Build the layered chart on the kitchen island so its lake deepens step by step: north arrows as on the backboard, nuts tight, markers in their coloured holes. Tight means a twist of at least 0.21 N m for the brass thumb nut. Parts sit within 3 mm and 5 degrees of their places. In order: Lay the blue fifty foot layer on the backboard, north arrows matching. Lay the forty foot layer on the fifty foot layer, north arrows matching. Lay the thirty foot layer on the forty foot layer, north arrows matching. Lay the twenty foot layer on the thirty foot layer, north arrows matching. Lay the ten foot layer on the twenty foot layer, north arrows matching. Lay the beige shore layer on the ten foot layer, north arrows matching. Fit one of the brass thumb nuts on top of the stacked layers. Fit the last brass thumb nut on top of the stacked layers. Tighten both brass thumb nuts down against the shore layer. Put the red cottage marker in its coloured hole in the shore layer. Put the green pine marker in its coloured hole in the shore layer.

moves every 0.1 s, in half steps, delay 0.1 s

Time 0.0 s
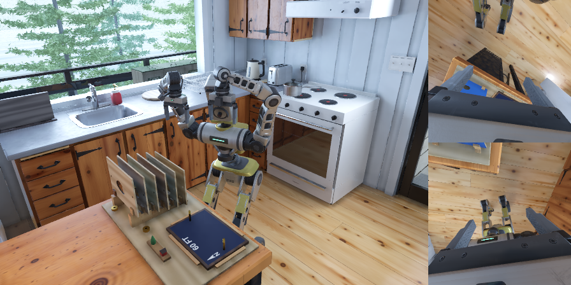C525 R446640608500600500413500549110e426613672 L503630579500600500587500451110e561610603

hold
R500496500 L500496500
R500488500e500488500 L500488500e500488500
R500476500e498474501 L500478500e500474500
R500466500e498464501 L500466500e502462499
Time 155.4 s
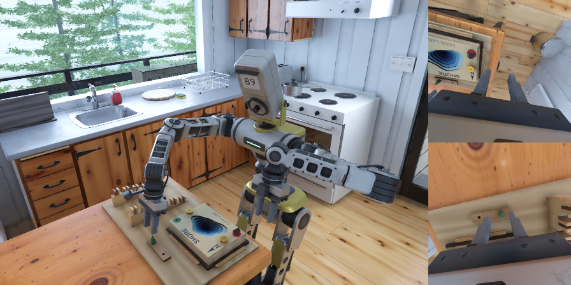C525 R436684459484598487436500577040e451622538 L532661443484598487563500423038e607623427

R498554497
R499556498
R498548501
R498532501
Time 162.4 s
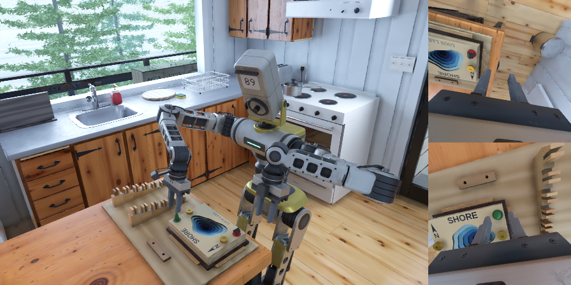C525 R454677481484598487436500577037e443612558 L532662443484598487563500423038e607623427

R468446576
R470452569
R476462556
R485476537
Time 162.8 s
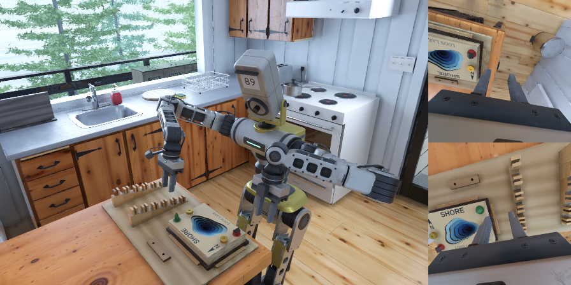C525 R447665497484598486436500577037e441608575 L532662443484598487563500423038e607623427

hold
R497498502
hold
R500500500
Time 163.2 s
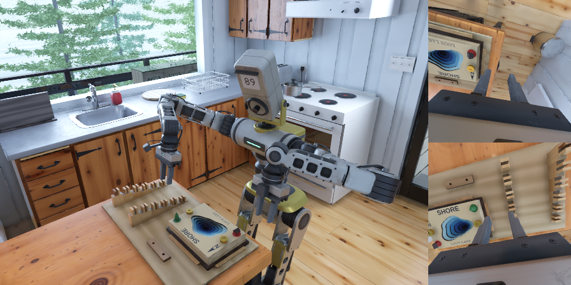C525 R445662502484598486436500577037e441607581 L532662443484598487564500423038e607623427

hold
hold
hold
hold
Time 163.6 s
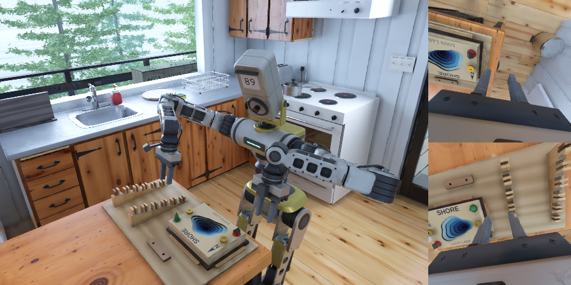C525 R445662502484598487436500577037e441607580 L532662443484598487564500423038e607623427

hold
hold
hold
hold
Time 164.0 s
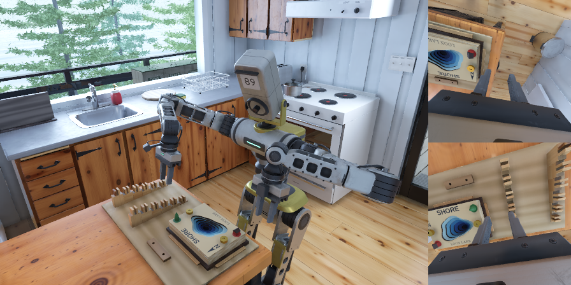C525 R445662502484598487436500577037e441607580 L532662443484598487564500423038e607623427

done
